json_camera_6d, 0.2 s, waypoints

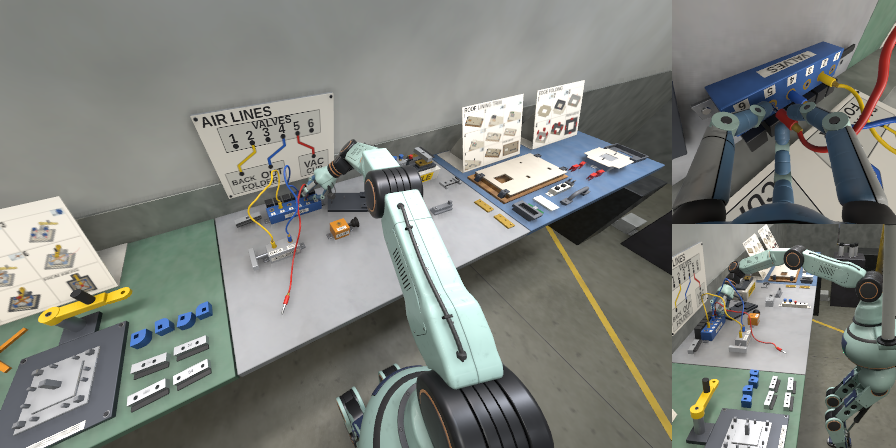R -117 -123 907, -70 47 54, -70 -60 -38, 17, tips 0 -24 150, 14 4 146, -9 3 141. Base. Head -25 48. Camera 1522, 0 -67 -74
{"arm": {"position": [-0.117, -0.123, 0.907], "rotation": [-0.147, 0.645, -0.750, -0.698, -0.604, -0.384], "gripper": 0.017, "thumb": [0.000, -0.024, 0.150], "index": [0.014, 0.004, 0.146], "middle": [-0.009, 0.003, 0.141]}, "base": [0.000, 0.000, 0.000], "head": [-0.436, 0.839]}

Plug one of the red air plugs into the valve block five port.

{"arm": {"position": [-0.117, -0.120, 0.910], "rotation": [-0.146, 0.639, -0.755, -0.698, -0.607, -0.379], "gripper": 0.000, "thumb": [0.000, -0.019, 0.148], "index": [-0.002, -0.001, 0.137], "middle": [0.005, -0.001, 0.133]}, "base": [0.000, 0.000, 0.000], "head": [-0.434, 0.839]}
